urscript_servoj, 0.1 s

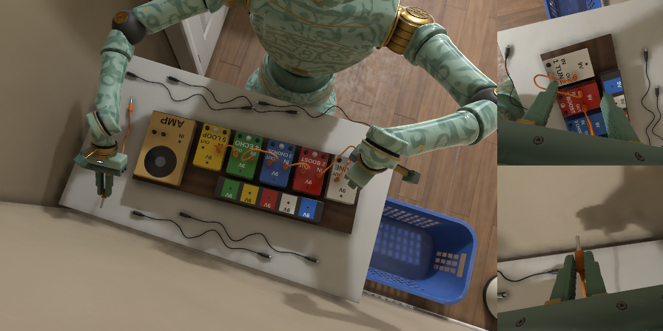R joints 86 59 -64 76 79 -52 -150, 745 -439 926, 80 5 -60, 6 -100 0, 12. L joints 138 38 -96 95 158 -133 -11, 524 212 1073, 8 13 -99, 89 -45 1, 58. Torso joints 195. Base. Camera 729 -17 1944, -17 -5 -98, -29 96 0
servoj([1.5014, 1.0213, -1.1109, 1.3313, 1.3816, -0.9154, -2.6206]) # right
rq_move(226) # right
servoj([2.4010, 0.6592, -1.6812, 1.6590, 2.7566, -2.3272, -0.1861]) # left
rq_move(122) # left
set_torso([0.195])
set_base([0.000, 0.000, 0.0000])

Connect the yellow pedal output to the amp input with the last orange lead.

servoj([1.5899, 1.0169, -1.0942, 1.3509, 1.4374, -1.0646, -2.5562]) # right
rq_move(255) # right
servoj([2.4214, 0.6176, -1.7011, 1.6581, 2.7917, -2.2528, -0.0786]) # left
set_base([0.000, 0.000, 0.0003])
